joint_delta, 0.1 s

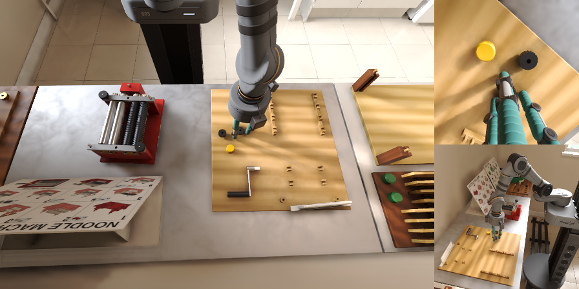R joints -20 -19 43 117 -5 23 43, 470 261 28, 0 0 -100, -18 -98 0, 38. Torso joints 768. Base. Camera 764 162 632, -37 3 -93, 3 100 2

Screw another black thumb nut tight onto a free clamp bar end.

R496501497503487498516482
